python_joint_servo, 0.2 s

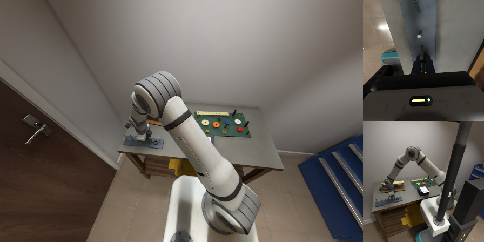R joints -54 45 101 0 34 -36, 377 443 35, 0 0 -100, 100 2 0, 11. Torso joints 520. Base. Head 8 51. Camera -1 160 746, 63 8 -77, 13 -99 0
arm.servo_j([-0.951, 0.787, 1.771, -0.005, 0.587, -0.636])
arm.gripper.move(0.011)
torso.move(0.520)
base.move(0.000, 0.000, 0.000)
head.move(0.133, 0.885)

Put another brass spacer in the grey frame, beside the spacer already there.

arm.servo_j([-0.951, 0.792, 1.771, -0.005, 0.582, -0.636])
arm.gripper.move(0.000)
head.move(0.131, 0.885)
